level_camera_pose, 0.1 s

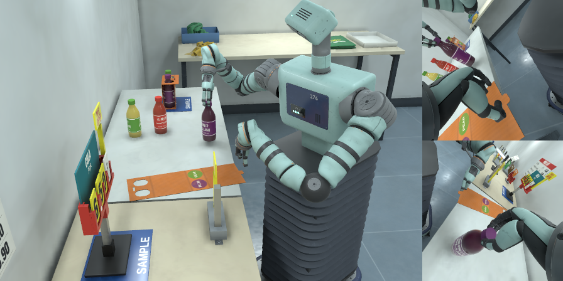R -20 630 1551, 1 100 1, -25 1 -97, 23, tips 13 21 104, 18 57 105, 3 58 105. L 105 778 1310, 0 100 0, 26 0 -96, 24, tips 13 -14 91, 13 -65 91, 5 -37 62. Base. Camera 823, -1 46 89, 100 2 0
R495657638501600501475501403023t500500500i500500500m500500500 L526695578500600500526500404024t500500500i500500500m500500500 B500500500

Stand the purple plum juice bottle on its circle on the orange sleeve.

R490656629500600500474500403008t502521492i499485495m500492497 Li500501500
